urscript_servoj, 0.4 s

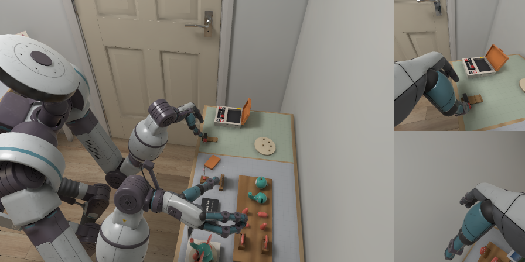R joints 64 33 2 142 8 -87 107, 706 -321 1108, 90 40 -20, 42 -90 8, 119, tips 21 -14 152, 30 130 154, 6 130 155. L joints 56 -12 -12 135 -55 -115 66, 648 201 854, 52 -5 -85, -9 -100 0, 41, tips 21 -16 153, 21 -100 155, 8 -54 93. Torso joints 268. Base. Camera 620 -791 1874, 1 69 -73, 100 -1 0
servoj([1.1138, 0.5832, 0.0411, 2.4754, 0.1415, -1.5215, 1.8603]) # right
rq_move(0) # right
set_thumb([0.021, -0.014, 0.152]) # right
set_index([0.030, 0.130, 0.154]) # right
set_middle([0.006, 0.130, 0.155]) # right
servoj([0.9773, -0.2089, -0.2036, 2.3520, -0.9636, -2.0065, 1.1523]) # left
rq_move(168) # left
set_thumb([0.021, -0.016, 0.153]) # left
set_index([0.021, -0.100, 0.155]) # left
set_middle([0.008, -0.054, 0.093]) # left
set_torso([0.268])
set_base([0.000, 0.000, 0.0000])

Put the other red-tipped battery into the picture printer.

servoj([1.1125, 0.5831, 0.0410, 2.4753, 0.1412, -1.5204, 1.8602]) # right
servoj([0.9600, -0.2412, -0.2359, 2.3609, -1.0192, -2.0115, 1.1465]) # left
rq_move(167) # left
set_base([0.000, 0.000, -0.0001])
